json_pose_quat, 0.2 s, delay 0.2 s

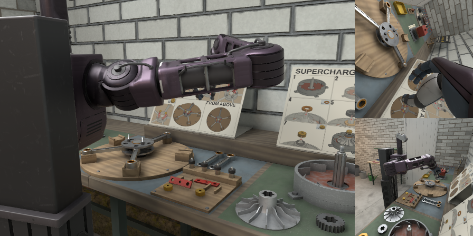R 451 -278 234, 40 -12 -91, 26 97 -1, 30, tips 13 18 105, 20 61 105, 5 61 105, -9 34 55, -18 33 50. Base. Camera -558 -474 384, 94 28 -22, 28 -96 -1
{"arm": {"position": [0.451, -0.278, 0.234], "rotation": [0.209, 0.125, 0.969, -0.033], "gripper": 0.030, "thumb": [0.013, 0.018, 0.105], "index": [0.020, 0.061, 0.105], "middle": [0.005, 0.061, 0.105], "ring": [-0.009, 0.034, 0.055], "little": [-0.018, 0.033, 0.050]}, "base": [0.000, 0.000, 0.000]}

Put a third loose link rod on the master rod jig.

{"arm": {"rotation": [0.208, 0.125, 0.969, -0.034], "index": [0.020, 0.062, 0.105], "middle": [0.006, 0.061, 0.105], "little": [-0.017, 0.033, 0.049]}, "base": [0.000, 0.000, -0.065]}
